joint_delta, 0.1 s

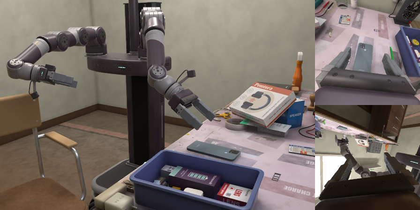R joints -11 88 -6 34 -114 -103 37, 512 101 180, -54 80 -26, -72 -59 -35, 94. L joints 36 54 31 52 92 -41 125, 476 666 105, 3 82 -57, 100 -3 2, 94. Torso joints 669. Camera 1339 1031 423, -81 -51 -28, -53 85 -1

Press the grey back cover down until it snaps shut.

R500500500500500501500500 L489469510525508491503500
